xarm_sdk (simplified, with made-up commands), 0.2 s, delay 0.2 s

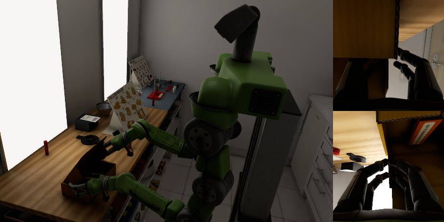R 587 -101 146, 75 -4 -66, 8 100 4, 0, tips 18 -6 146, 18 8 146, -18 8 147, -18 -5 146. L 609 108 85, 94 -1 -35, 1 100 -1, 26, tips 18 21 146, 18 -21 146, -18 -21 146, -18 21 147. Base. Camera 41 841 848, 23 -89 -40, -95 -29 8
right.set_servo_cartesian([587.4, -101.0, 146.3, 176.9, 49.0, 172.8])
right.set_gripper_position(0)
right.move_thumb(18.0, -5.8, 146.2)
right.move_index(18.4, 7.7, 145.6)
right.move_middle(-18.4, 8.1, 146.8)
right.move_ring(-18.4, -5.2, 146.0)
left.set_servo_cartesian([609.1, 107.8, 85.2, -179.1, 69.7, -179.8])
left.set_gripper_position(176)
left.move_thumb(18.3, 21.2, 146.3)
left.move_index(18.4, -20.9, 146.3)
left.move_middle(-18.4, -21.2, 146.4)
left.move_ring(-18.4, 20.7, 146.8)
base.move(0.0, 0.0, 0.0)

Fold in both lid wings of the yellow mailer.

right.set_servo_cartesian([587.5, -101.0, 145.5, 176.8, 49.0, 172.7])
right.move_thumb(18.0, 8.0, 139.2)
right.move_index(18.4, -6.5, 138.7)
right.move_middle(-18.4, -13.0, 136.0)
right.move_ring(-18.4, 14.6, 135.1)
left.set_servo_cartesian([608.7, 107.3, 84.5, -179.9, 69.9, -180.9])
left.set_gripper_position(147)
left.move_thumb(18.3, 18.2, 146.3)
left.move_index(18.4, -18.0, 146.3)
left.move_middle(-18.4, -17.7, 146.4)
left.move_ring(-18.4, 16.2, 146.9)
base.move(-0.1, 0.1, 0.0)
